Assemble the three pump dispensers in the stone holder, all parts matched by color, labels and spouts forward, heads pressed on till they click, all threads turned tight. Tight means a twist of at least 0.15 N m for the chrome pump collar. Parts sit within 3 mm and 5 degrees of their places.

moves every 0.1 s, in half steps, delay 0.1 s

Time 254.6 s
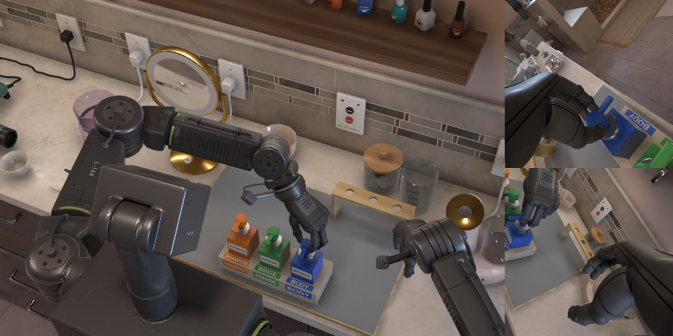C549 R547761425500600501495499600046t512510604i520568605m505569606r492534555l482533550e568734331 L506789455499600498426501568016t515475604i520445605m505448605r492465548l482466543e419731483

L498500501490512502500
Lt498480493r500499499l500499500
hold
L497498497500500500500
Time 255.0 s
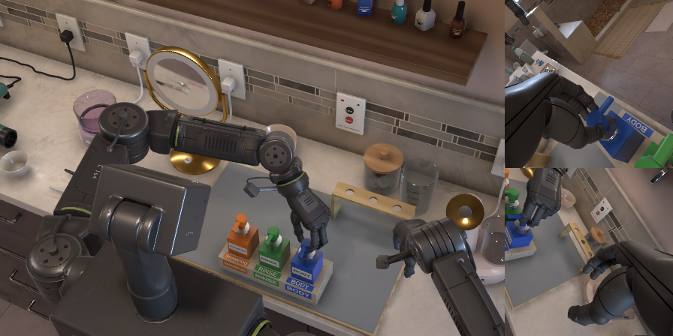C549 R547761425500600500495499600046t512510604i520568605m505569606r492534555l482533550e568734331 L506789455497600491431504572016t514475604i520446605m505448605r492465548l482466543e420735483

hold
hold
L497500499500498500500t498484495i499508497m500507497
L497498499500496500500t499495499i500503499m500502499
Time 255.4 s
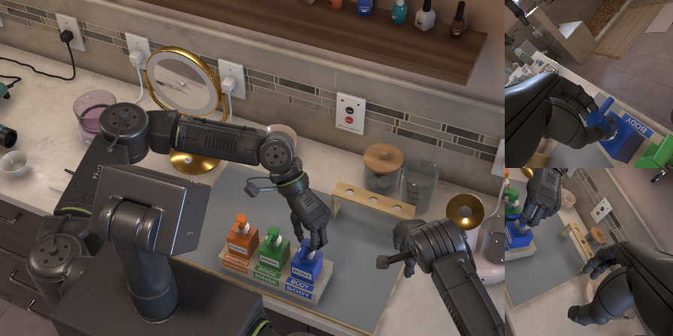C549 R548761425500600501495499600046t512510604i520568605m505569606r492534555l482533550e568734331 L506789455497600491431504572016t514476604i520446605m505448605r492464547l482465543e420735483

Lt500501500i500499500m500499500
L497494499t500501500i500498500m500499500
L496476500500498500500t500501500i500498500m500498500
L494454500500496500500t500502500i500498500m500498500e494472500
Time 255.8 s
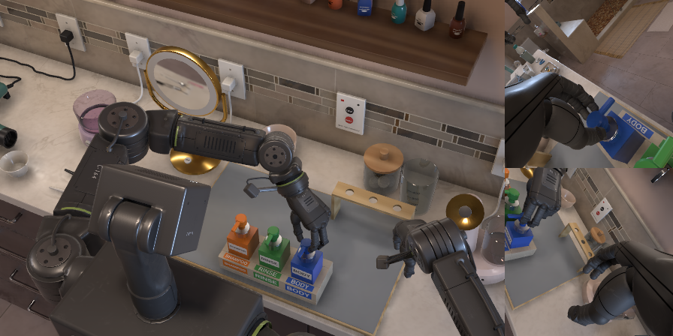C549 R547761425500600501495499600046t512510604i520568605m505569606r492534555l482533550e568734331 L506788455497600491430504571020t514478605i520444605m505446605r492464547l482465543e420734483

L486426503502490499500t500505500i500495500m500494500r500501501l500500501e483448500
L472408511504484500500t499510500i500490500m500489500r500502503l500500502
L448406525504478500500t499514500i500486500m500485500r500501505l500501503
L424414536504476500500r500501504l500501503
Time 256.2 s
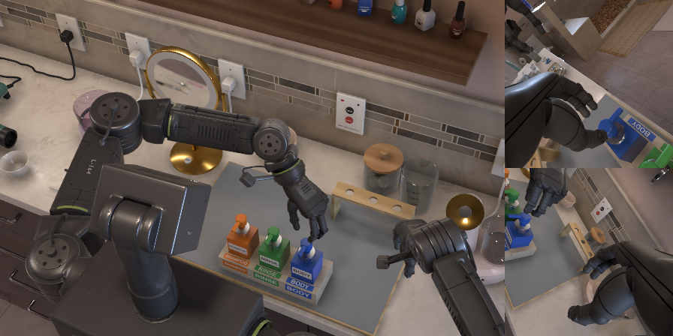C549 R548761425500600501495499600046t512510604i520568605m505569606r492534555l482533550e568734331 L504778456498600492426503567031t514483605i520439605m505440605r492465548l481465544e416727483

L404432546503474501500e393462497
L391450551503474501500r500500502l501502503e382472491
L384468554503474501500r500500503l501501503e376488485
L383480557504474500500r500500503l501501503e375496476
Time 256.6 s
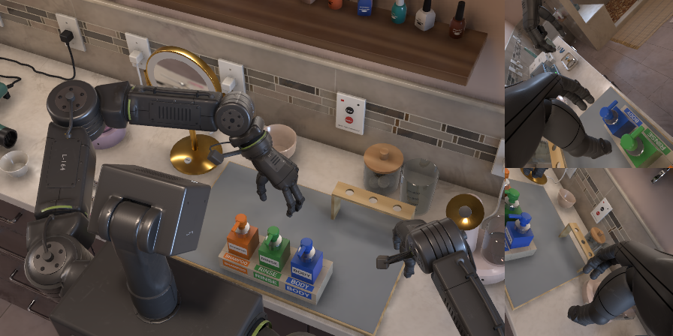C549 R547761425500600501495499600046t512510604i520568605m505569606r492534555l482533550e568734331 L490765464499600495417502555052t513493605i520428605m505429605r492466552l482467547e398719483

L381488558504474500500
L381492558504476500500
L381498558503476501500t500499500
L381500558503476501500
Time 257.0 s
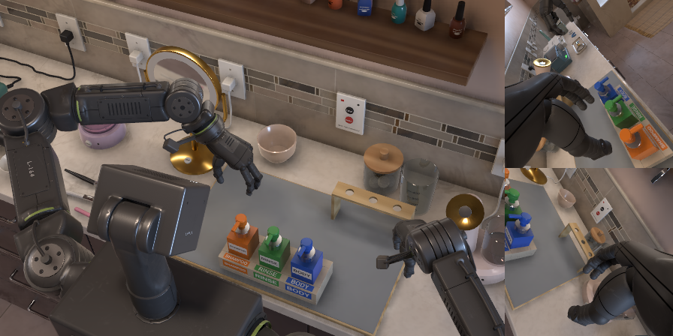C549 R547761425500600501495499600046t512510604i520568605m505569606r492534555l482533550e568734331 L469762474500600497409501541053t513494605i520428605m505429605r492466555l482468550e376720478

L388502555503476503500e407522451
L399502549505478502500e423518451
L418502539504482500500e440512457
L440502528503488501500e460512470
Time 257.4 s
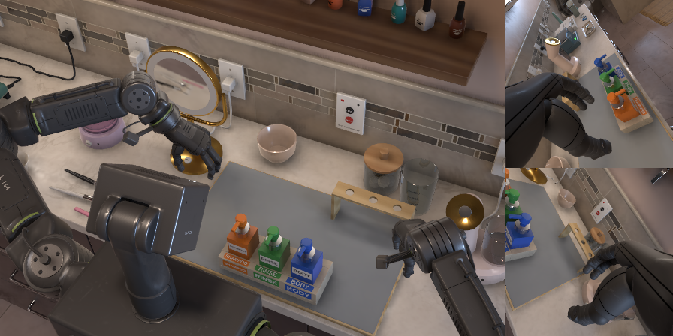C549 R547761425500600501495499600046t512510604i520568605m505569606r492534555l482533550e568734331 L450762484500600499404501527052t513493605i520428605m505429605r492466555l482468550e358724469

L465500516501492502500e479510485
Le494506496
hold
hold
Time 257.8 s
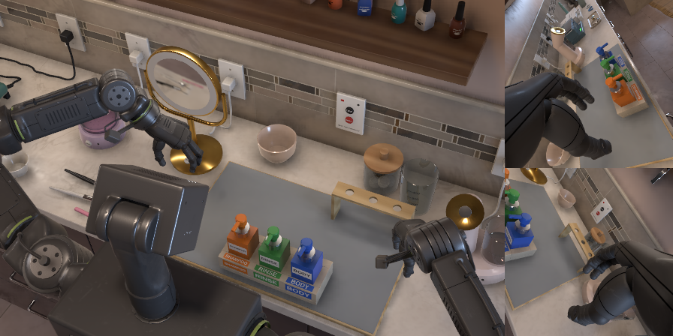C549 R547761425500600501495499600046t512510604i520568605m505569606r492534555l482533550e568734331 L442762488500600500402500521052t513493605i520428605m505429605r492466555l482468550e353726465

hold
hold
hold
hold
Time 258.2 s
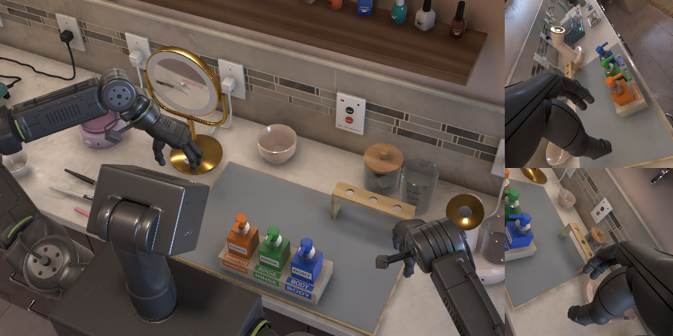C549 R547761425500600500495500600046t512510604i520568605m505569606r492534555l482533550e568734331 L442762488500600500402500521052t513493605i520428605m505429605r492466555l482468550e353726465

hold
hold
hold
hold
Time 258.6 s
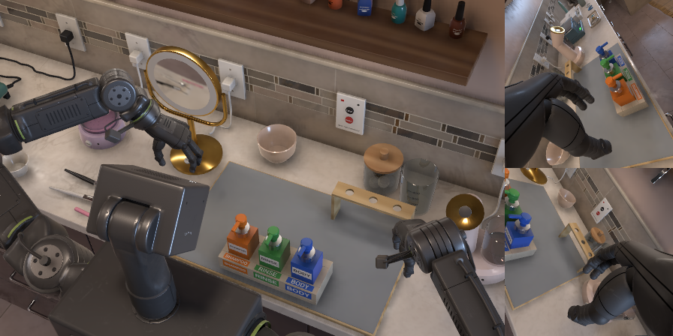C549 R547761425500600500495500600046t512510604i520568605m505569606r492534555l482533550e568734331 L442762488500600500402500521052t513493605i520428605m505429605r492466555l482468550e353726465

done
